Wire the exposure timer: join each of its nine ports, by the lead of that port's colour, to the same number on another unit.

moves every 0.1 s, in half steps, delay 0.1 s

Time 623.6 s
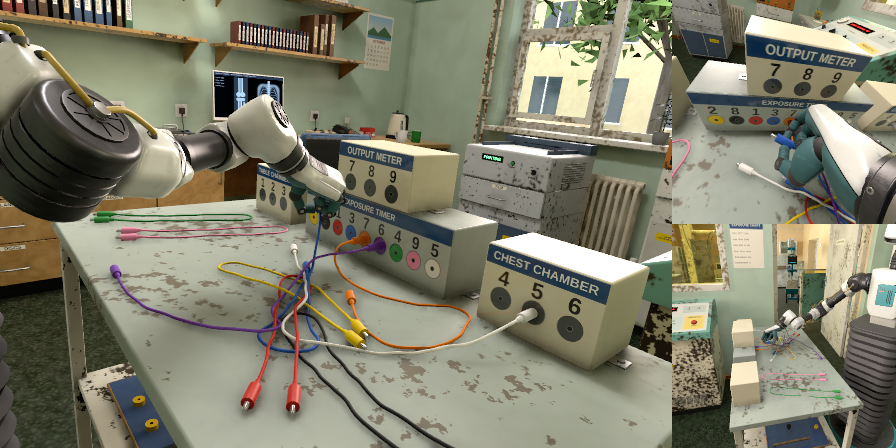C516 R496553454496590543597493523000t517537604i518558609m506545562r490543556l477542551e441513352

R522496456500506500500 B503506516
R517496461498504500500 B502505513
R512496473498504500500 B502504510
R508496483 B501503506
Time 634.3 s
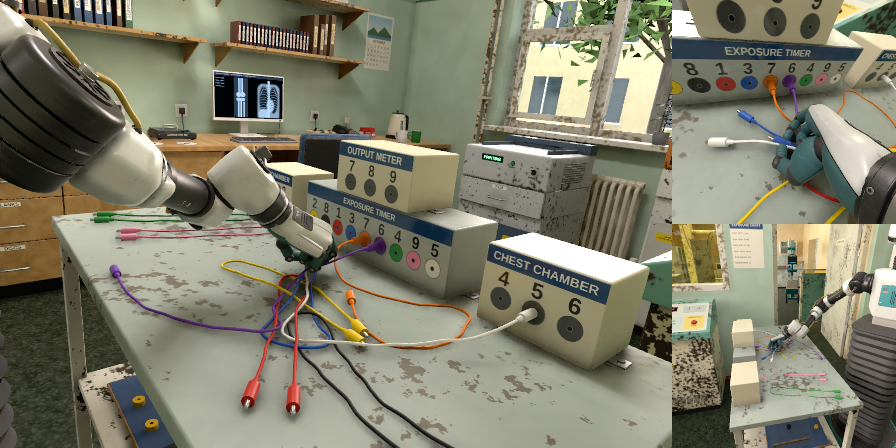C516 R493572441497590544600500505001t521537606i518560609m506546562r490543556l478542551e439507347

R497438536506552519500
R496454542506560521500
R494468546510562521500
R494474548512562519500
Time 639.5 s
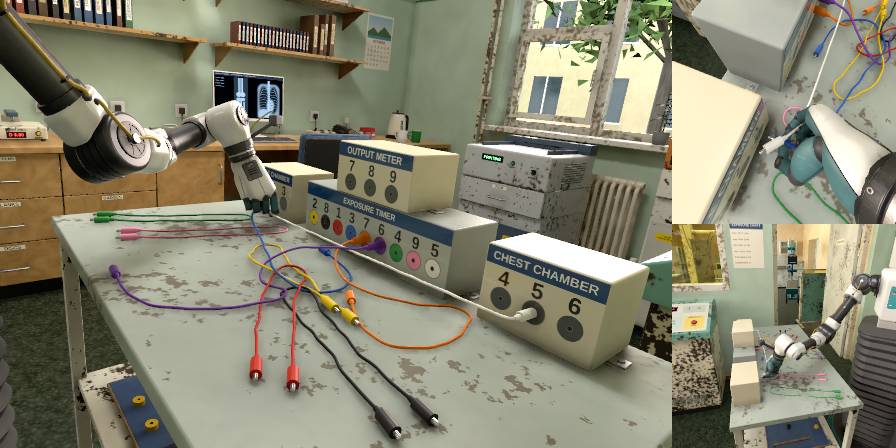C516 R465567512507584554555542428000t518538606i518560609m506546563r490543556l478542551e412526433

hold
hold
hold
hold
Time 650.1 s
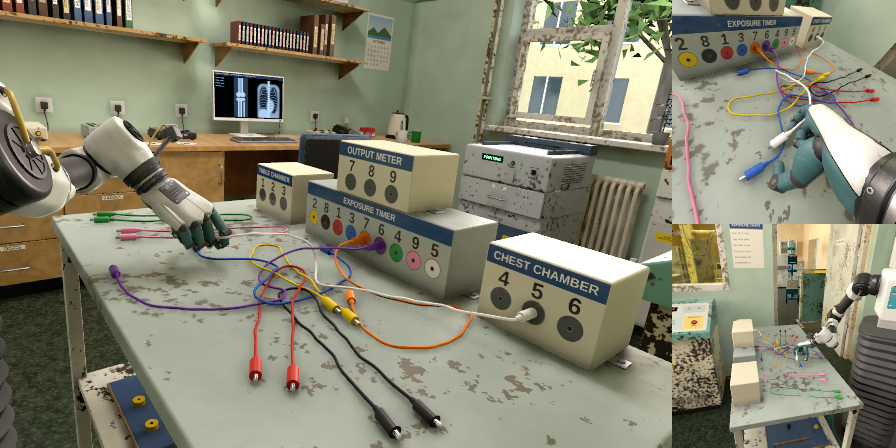C516 R447568446517592534589500455033t515514609i516580609m506543574r490541566l479539560e415521361

R507490442496528502500i499499499m499500500
R507494446496526502500
R506496454496522502500
R505496466498516502500
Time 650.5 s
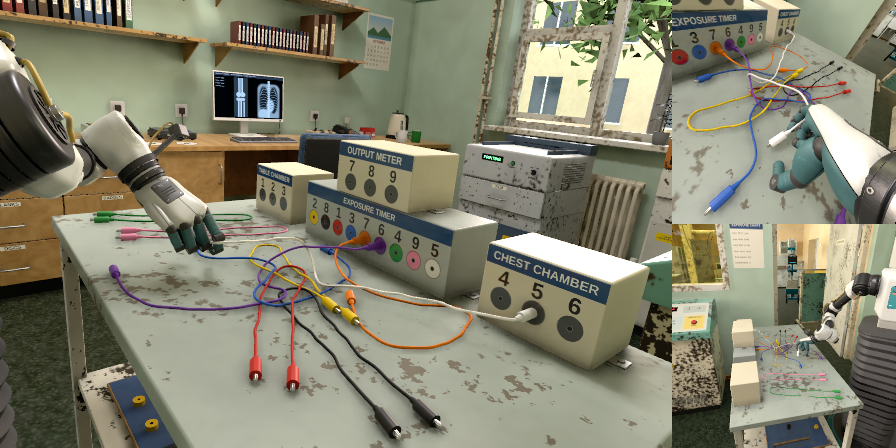C516 R448567436521593529581500441032t515514609i516579609m506543575r490541566l479539560e424512358

R504496478498512502500
R501496490
Ri499501500m501500499
R496498502
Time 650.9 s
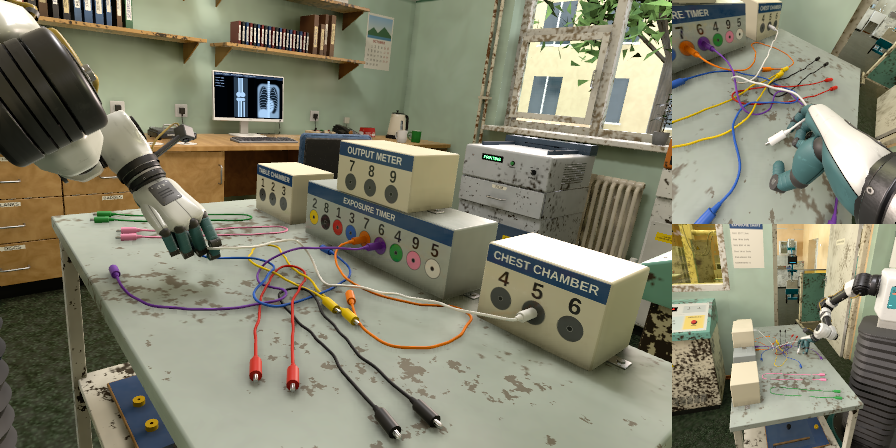C516 R450566429523594525574500433032t515514609i516579609m506543575r490541566l479539560e432504358

hold
hold
Ri499500501
hold
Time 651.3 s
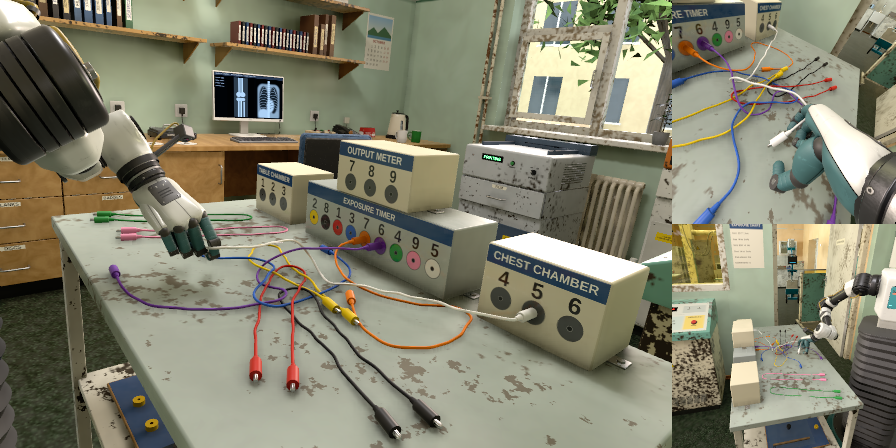C516 R450566428523594525574500433033t515514609i516579609m507544574r490541566l479539560e432504357

hold
Ri500501501m500500501
Rt501496507i500506509m499501512r499500504l501499501
Rt502488513i502516514m498512533r499501526l502497513
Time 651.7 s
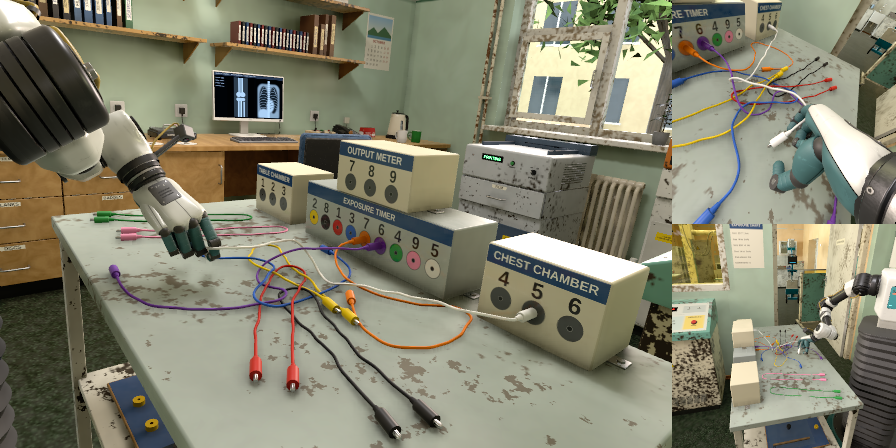C516 R450566428523594525574500433033t515514609i515580610m507543574r490541566l479539560e432504357

Rt501480514i503519513m497541547r496526551l499509538
Rt498479507i505514506m498555538r497555551l493540547
Rt501486502i504505502m500546518r498563528l491566528
Rt499494499i502503499m501534502r501536507
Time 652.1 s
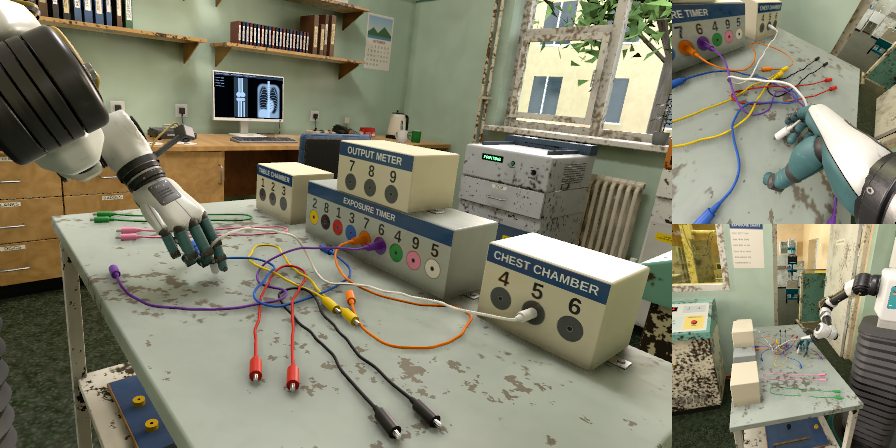C516 R450566428523594525574500433080t516495624i519603624m503576622r487563616l478547598e432504357

Rt499498500m501518499r501517498l499526495
Rm500507500r500508499l501509495
Rm500499500
Rl500504498
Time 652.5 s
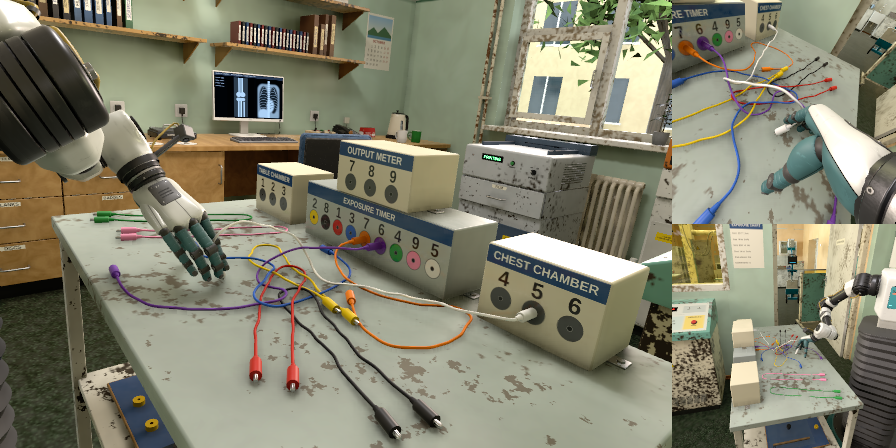C516 R450566428523594525574500433096t515488623i521602625m504609625r488604622l472601604e432504357

Rt505503501i500506498m500499500l500500501
Rt532521502i502517493m500508499r500503499l500500501
Rt556552490i503526487m500521495r499514494l497504497
Rt554579470i505530480m500532489r497524488l494510493
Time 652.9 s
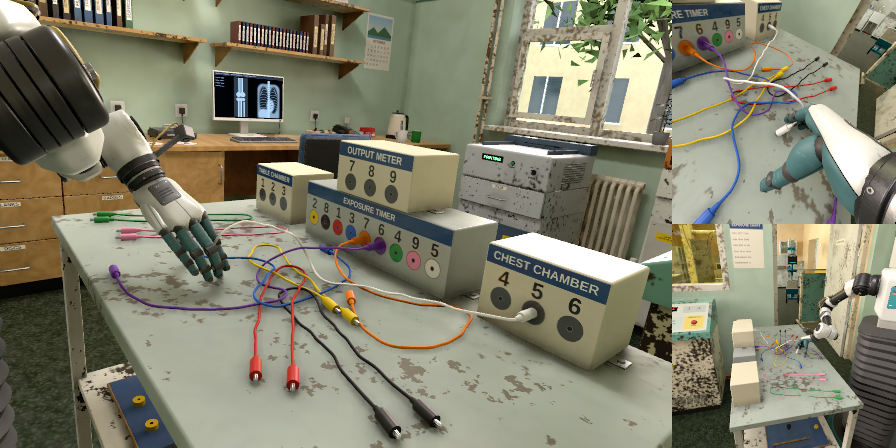C516 R450566428523594525574500433096t524493625i521608623m504608625r487608622l472603603e432504357

Rt519589454i504525479m500531485r496526485l490516487
Rt486569460i503518483m500524483r496524481l490518483
Ri502509490m500515486r498514487l494510489
Rt485514493i501500500m500505495r499507493
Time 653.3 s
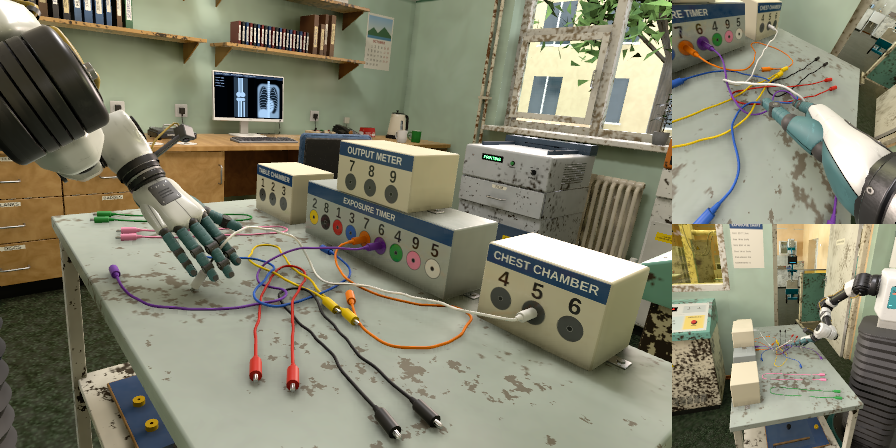C516 R450566428523594525574500433039t573589583i526638603m504646609r483637606l463618591e432504357

Rt495499504i501496504m500476517r500492507l500498501
Rt493489512i502484513m500419519r503445523l502477515
Rt486483516i503482513m501393479r506402498l511434512
Rt477481513i502479512m501418442r507408456l516419479
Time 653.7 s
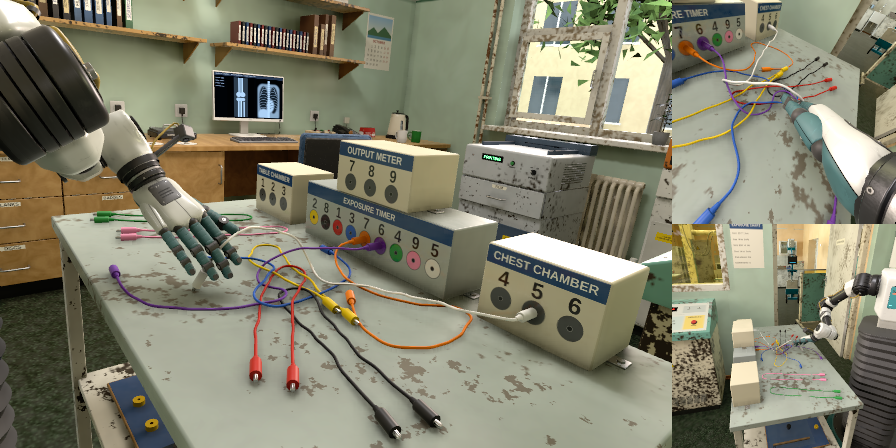C516 R450566428523594525574500433014t556598582i527633608m504621623r483628612l461616591e432504357

Ri501487506m501466444r499449441l513443454
Rt489495500i500494502m501497473r500488462l508480457
Rt496497501i500500499m500501492r502501486
Rt499499499m500501498r501501494l501501494
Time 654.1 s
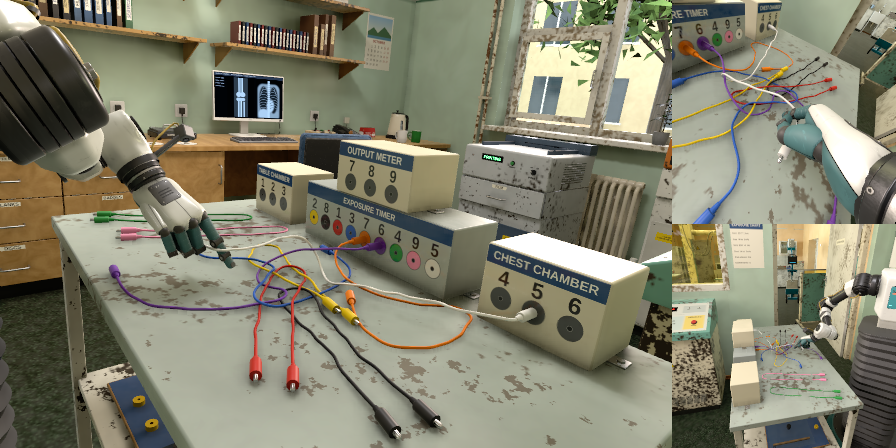C516 R450566428523594525574500433000t534580594i528607624m505540566r489537565l477537560e431504357

Ri500503498m500500499
Rt500499500i501503498
Rt500499501i501503498
Ri501504497
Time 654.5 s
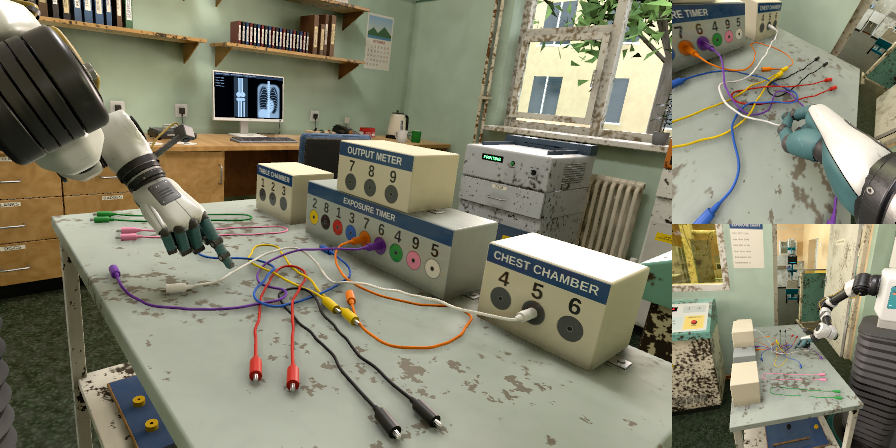C516 R450566428523594525574500433000t533579594i528606624m505540564r490538559l478538555e432504357

Ri500504497
hold
Rt500497503i499504498
Rt499482517i496503499m500501502
Rt493452530i491501499m500501505r500500502l500500501
Rt488424527i491500500m501501507r500502505l501500502
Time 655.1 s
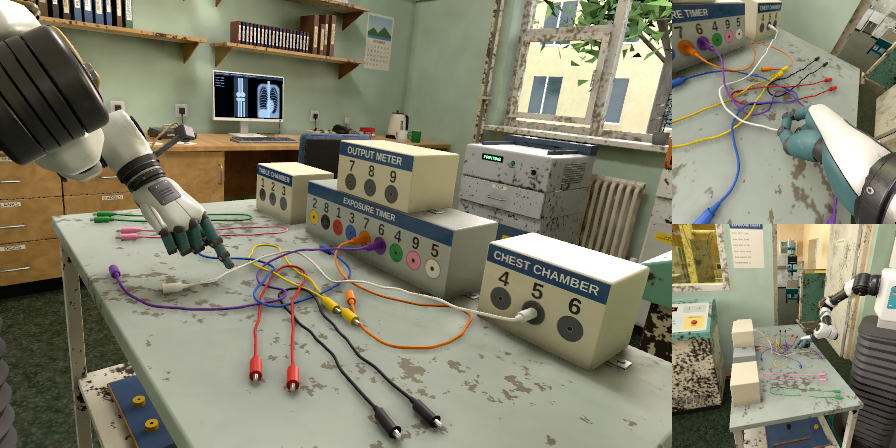C516 R450566428523594525574500433000t533574600i527606624m506540564r490538559l478538555e432504357

Rt486432513i492498500m501503508r500501505l501501504
Rt488453498i495499500m500503506
Rt493478495r500500502
Rr500501501
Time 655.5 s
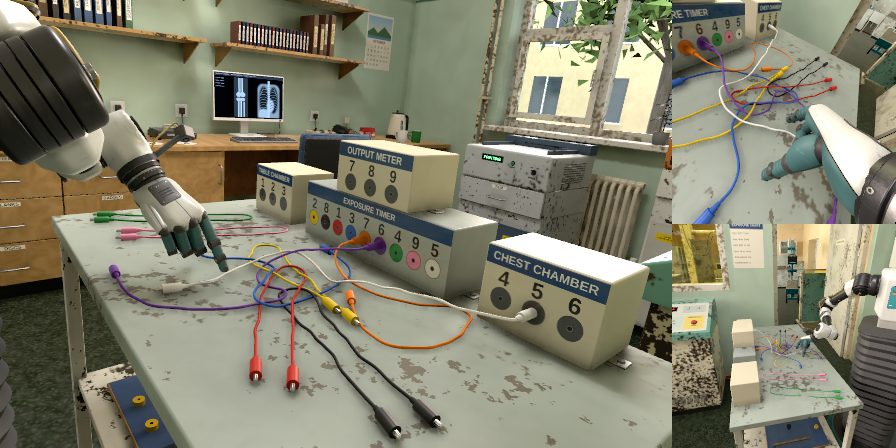C516 R450566428523594525574500433062t518498626i516606624m506543573r490539564l479538558e432504357

Rr500501501l500501501
Rr500501501
Rl500500501
Rt500501500i500497501r500501501
R493498509500492498500t500512502i500483500
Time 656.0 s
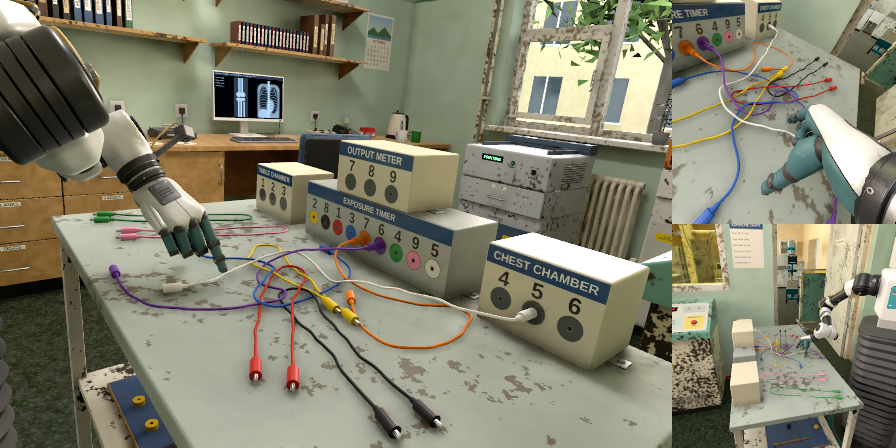C516 R450566428523594525574500433072t515488623i515606624m506544574r490540565l479539559e432504357

R488498521502480498500t500513501i500483498
R481498535504466496500t500514499i500486494
R476498546506452497500t500511493i501487483
R471498552506442497500t500512487i501488486
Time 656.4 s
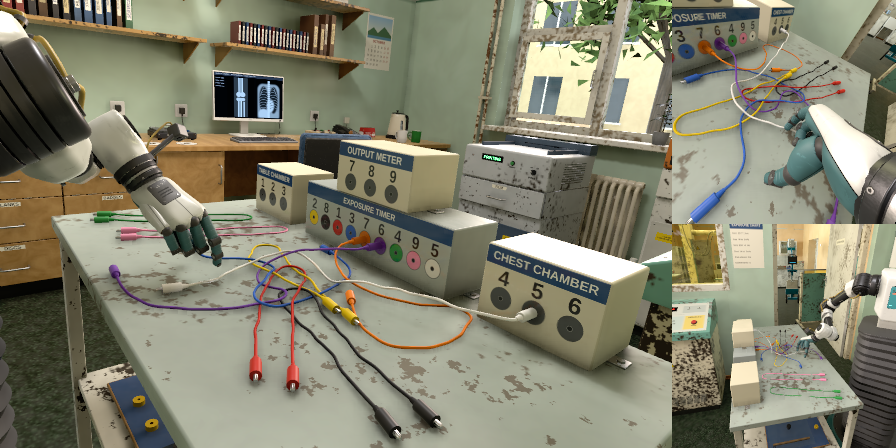C516 R448566432521593529582500442050t515501624i515588622m506544574r490540566l479539560e427507355

R469498558506436497500t500511484i501490490
R471498558508436497500t501512488i501490497
R473498554508442499500t501512494i501495500
R478498544508454501500t501510498i500495500
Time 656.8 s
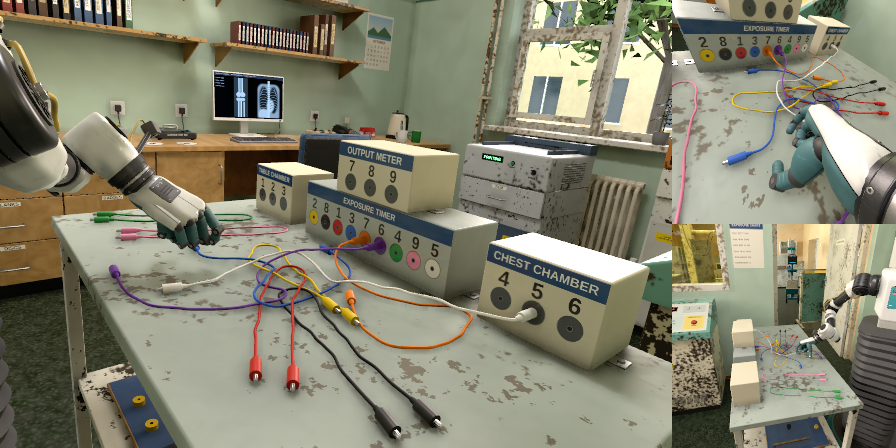C516 R443566442510592538597500475030t516514610i516575608m506544574r490540566l479539560e424507351

R481498533506466501500t500503499i500497500
R488498519502478500500
Rt500499500
R496498506t501503500i500499500
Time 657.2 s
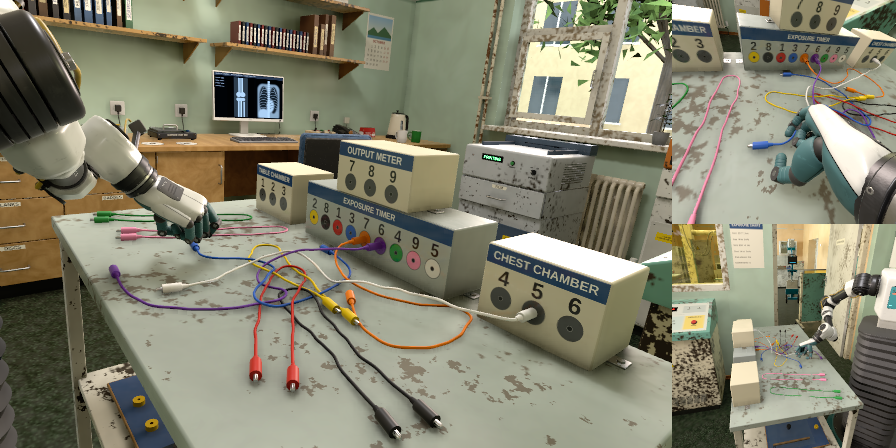C516 R439566449498590543600500506017t516524606i517568608m506544574r490540566l479539560e430500352

hold
Rt500504499i501494498m500500499r500500499l500500499
R498500504500498500500t499500500i500499500m501500500r499500500
R499508516500490500500t500506499i501494498m500500499r500500498l500500498
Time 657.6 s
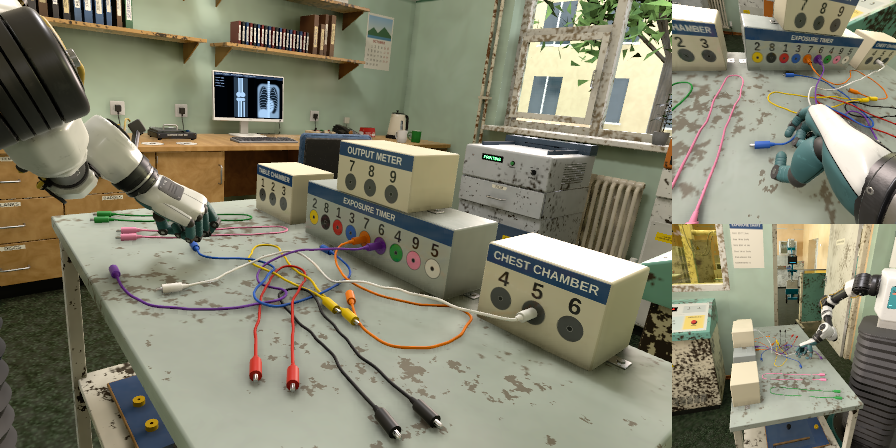C516 R438566450497590543600500507014t517527606i517566607m506544574r490540566l479539560e430500352

R499516530500482500500t500500501i499502501m500500501r500500501l501500500
R499524540502476500500i500502501r500500501
R497528538502476500500
R498530528500484500500l500500501
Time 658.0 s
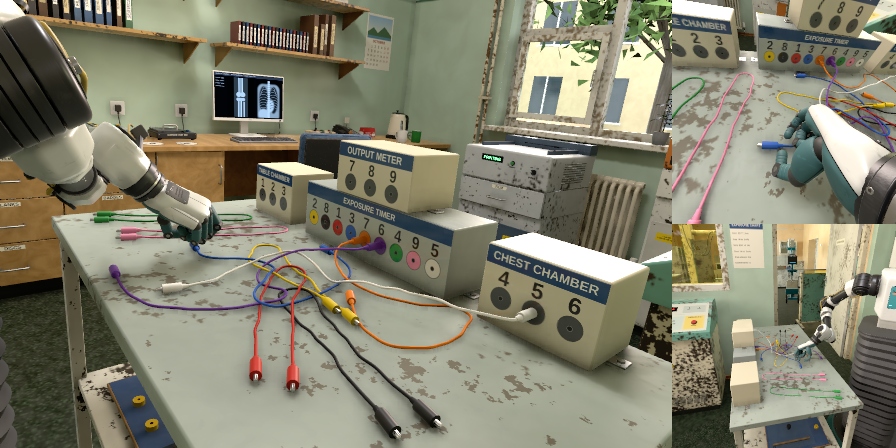C516 R439569455492590543598500517011t517528606i517565608m506544574r490540566l479539559e429503354

R496526518500492500500
R497520510
R497514506
hold
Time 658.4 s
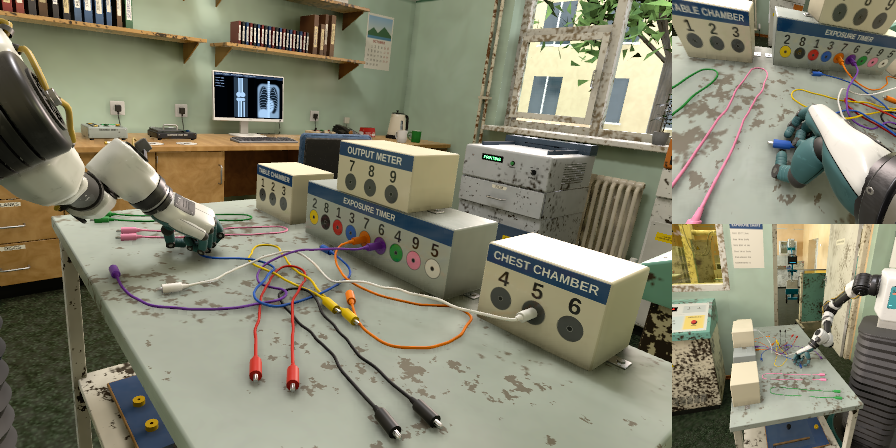C516 R438575458489590543597500525013t517527607i518566608m506544574r490540566l479539560e423510354

hold
hold
Rt500505500i500495500
hold
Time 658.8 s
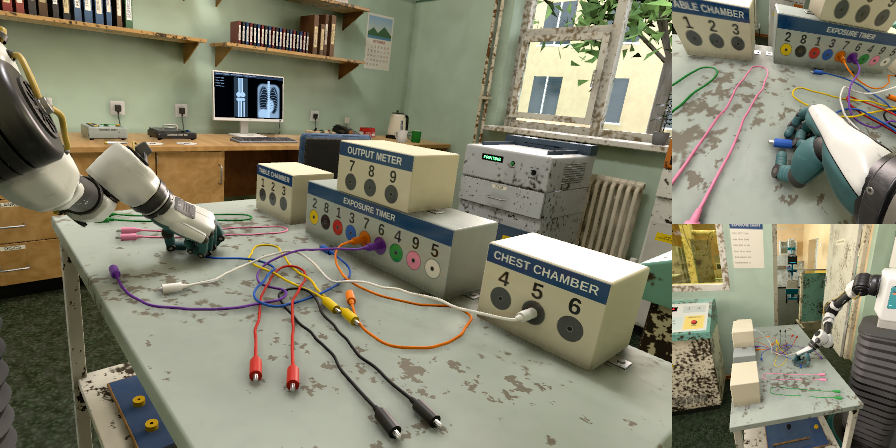C516 R438576459489590543597500525013t517527607i518566608m506544574r490540566l479539560e422511355

Ri500495500
Rt501502500i501495500
Ri501495500
Rt501502500i501494500
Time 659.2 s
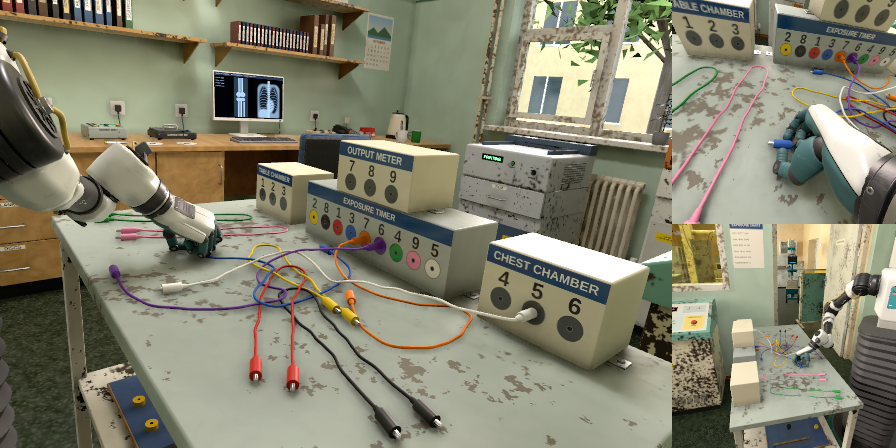C516 R438576459489590543597500525005t517532607i518560608m506544574r490540566l479539560e422511355

Rt500503497i500495497r500500499l500500499
Rt501513492i502487491m500500497r500500497l500500498
Rt503522486i505481485l501500497
Rt503523485i504480485m500500497r500500497
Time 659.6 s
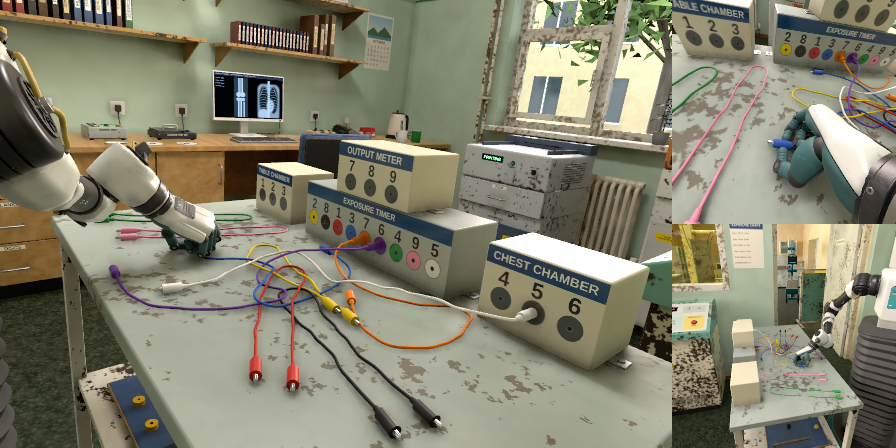C516 R438576459489590543597500525002t518533606i520557607m506544574r490540565l478539559e422511355

Rt503525484i501479486m500500497r500500497l501501497
Rt503524485i504479486m500500497r500500497
Rm500500497r500500497l501500498
Rm500500497r500500497l500500498
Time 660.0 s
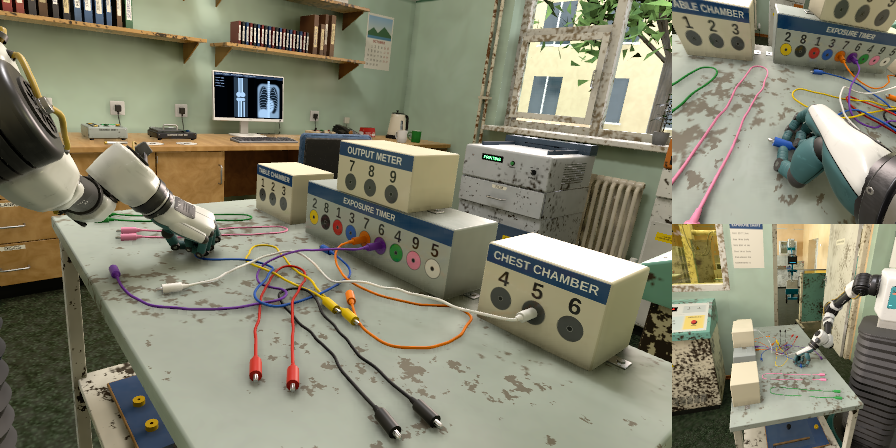C516 R438576459489590543597500525000t518535606i519557607m506544569r490540561l479540555e422511355

hold
Rm500500497r500501497l500500498
R498482502
R500460502m500500497l500501498
R512442519502508498500
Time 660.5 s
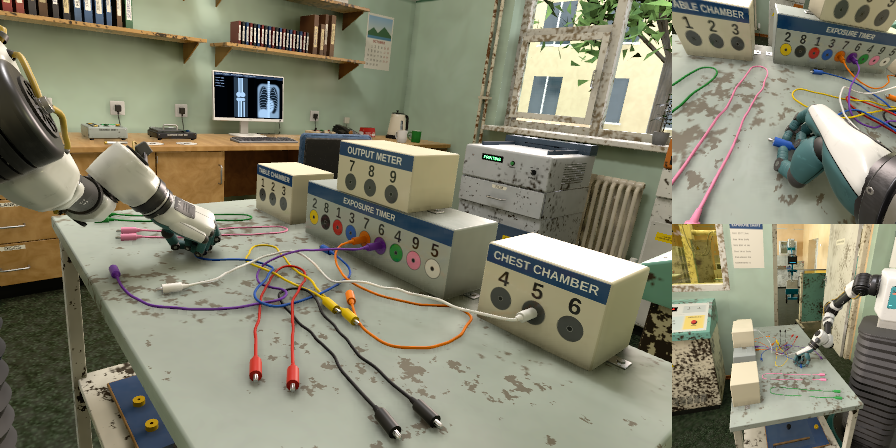C516 R438575458489590543597500525000t518535606i519557607m506544565r490541558l479539553e423510355

R530442545506522497500m500501498r500501499
R544440570508536497500
R549434582508548499500r499501499l500501499
R545444584505554506500
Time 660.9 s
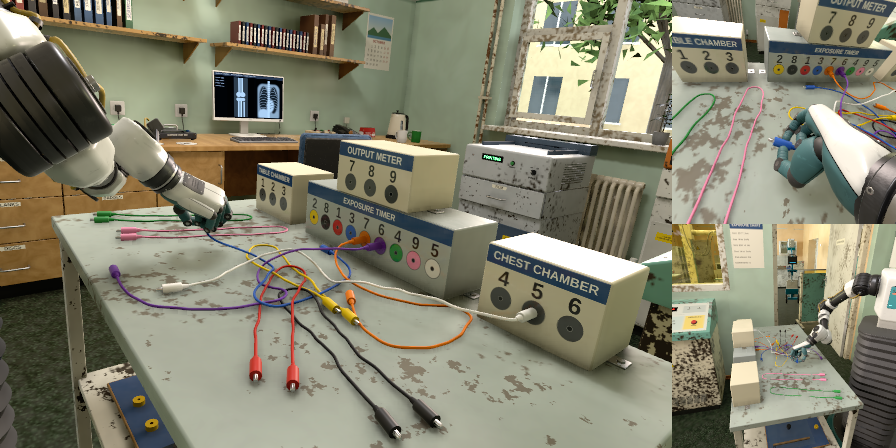C516 R444564466496588547599498512001t518535606i519557607m506545563r490542557l478541551e430509362

R539462582504560518500
R531482579504562528500
R523488580503562532500
R515492582503560534500
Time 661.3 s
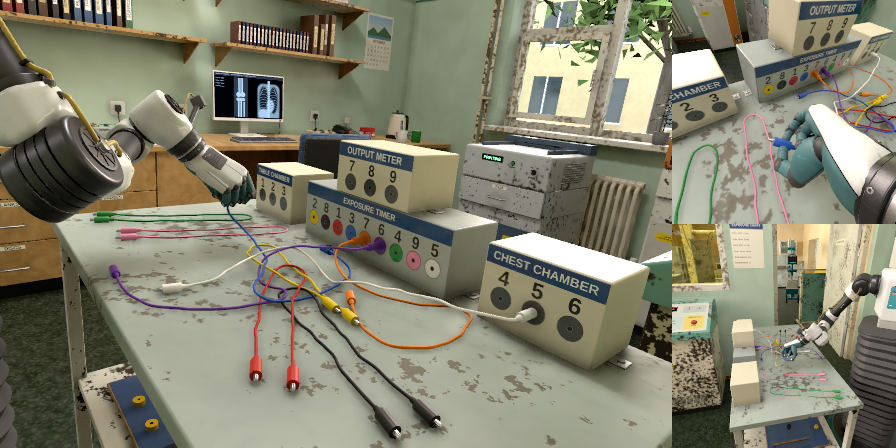C516 R452556480506587550597507478001t518535606i519557607m506545563r490542556l478541551e422527386

R509490583505560537500
R509498585507558533500
R513512585512554529500
R524532574512540521500
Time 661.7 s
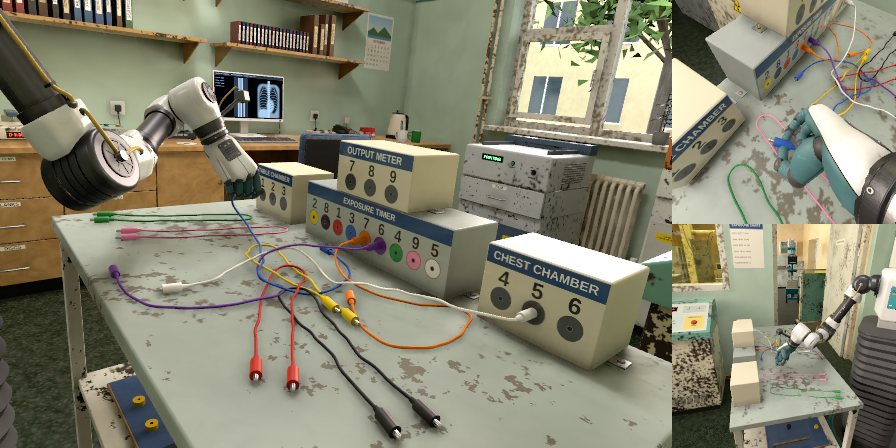C516 R456555496505587550575530441001t518535606i519557607m506545563r490542556l478541551e414530416

R537548557509522511500
R539550537
R532540525
R519522514
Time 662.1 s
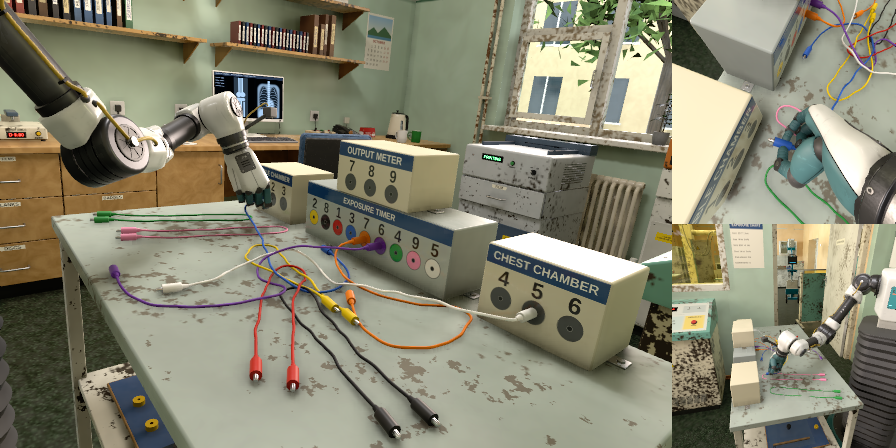C516 R462565511506584554555542428001t518535606i519557607m506545563r490542556l478541551e412526431

R508508505
hold
hold
hold
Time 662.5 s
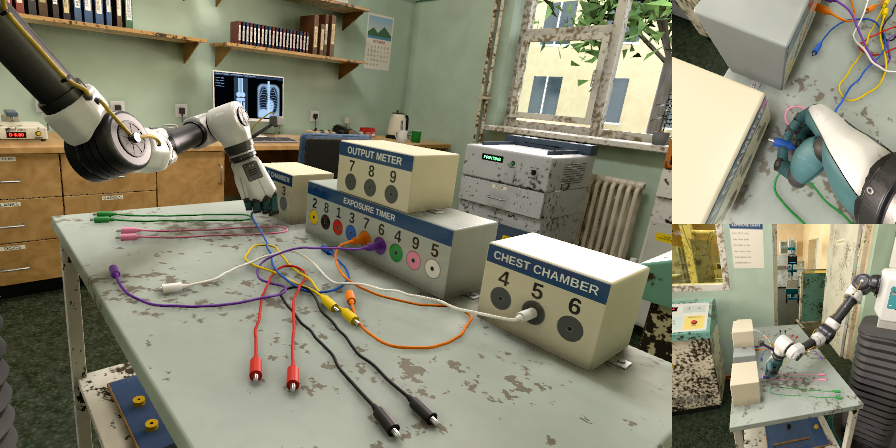C516 R465568513507584554555542428001t518535606i519557607m506545563r490542556l478541551e411525434

hold
R498496496
R499494494
hold
hold
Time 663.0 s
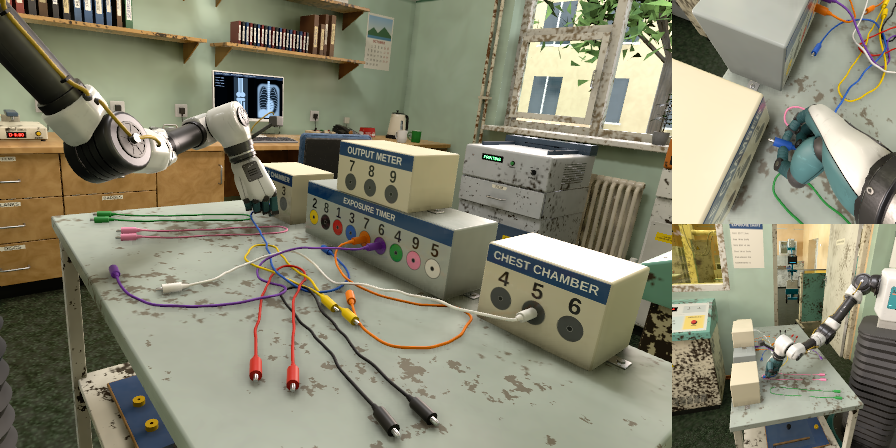C516 R465568513507584554555542428001t518535606i519557607m506545563r490542556l478541551e412526433

hold
R504496502500504502500
R509496507498508502500
R511494507498510504500
R509496507498510504500
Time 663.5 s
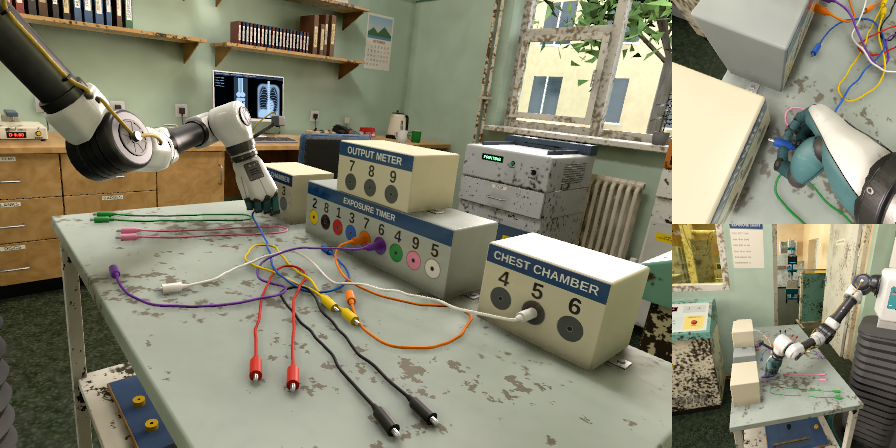C516 R466568513507584554553542427001t518535606i519557607m506545563r490542556l478541551e412524435

R510494505498506502500
R507494507
R506494503
R502492502
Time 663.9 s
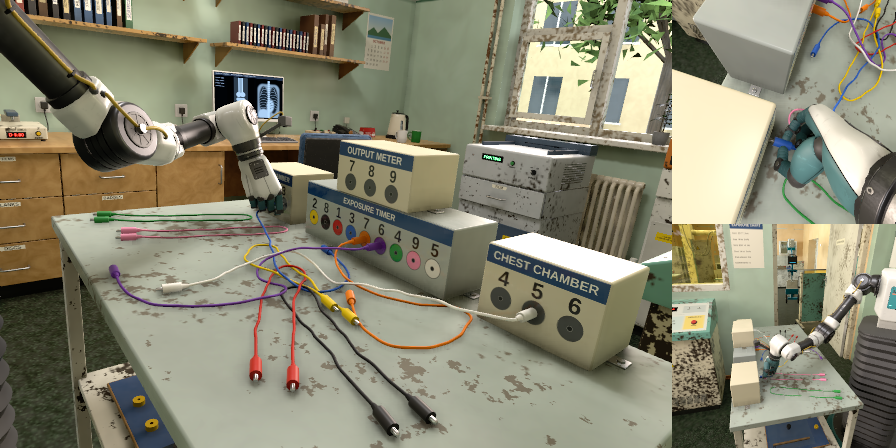C516 R469568515508585552549542424001t518535606i519557607m506545563r490542556l478541551e412522439

R502490502
R502490502
R504490504
R506492504
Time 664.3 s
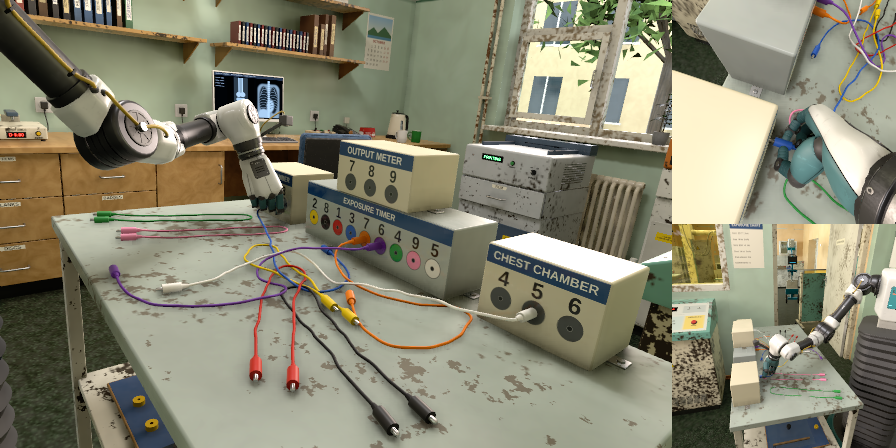C516 R469567515508585552549542424001t517535606i519557607m506545563r490542556l478541551e412521440

R507492507
R509490511
R511490513
R513490513
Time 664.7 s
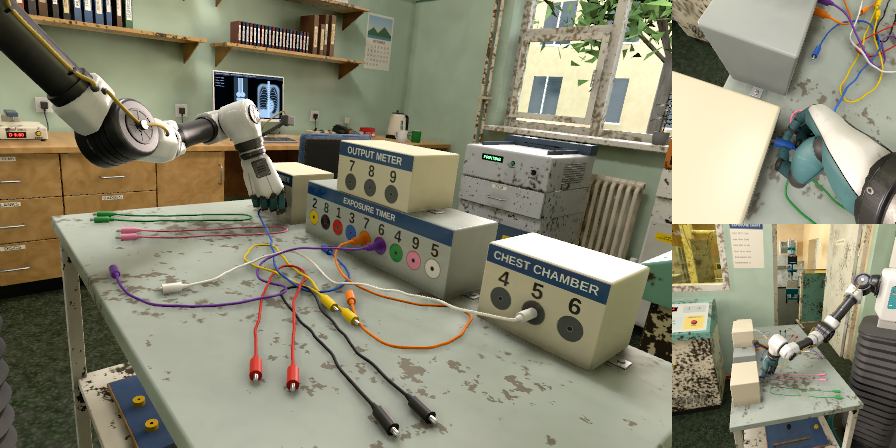C516 R470567515508585551549542423001t516535606i519557607m506545563r490542556l478541551e412521441

R513490515
R515488515
Rt506522485i505477483r500501500
R511488513502500498500
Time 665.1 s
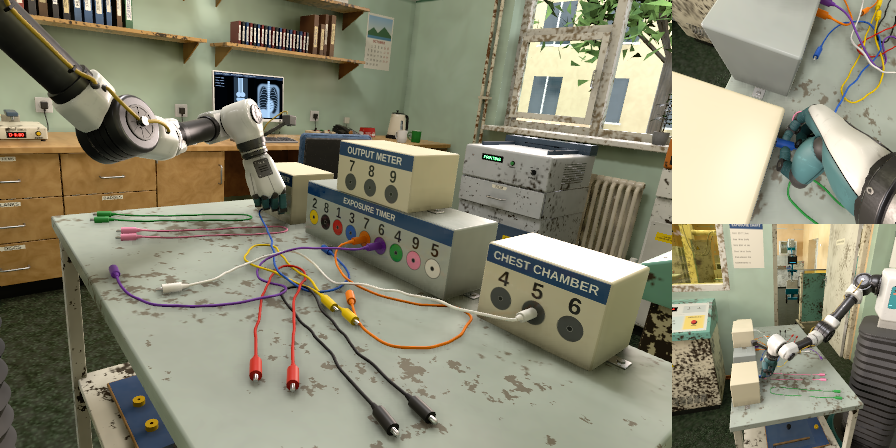C516 R470567516508585551549542423000t514536605i518557607m506545563r490542556l478541551e413519442

R507492511
hold
hold
hold
R500492504
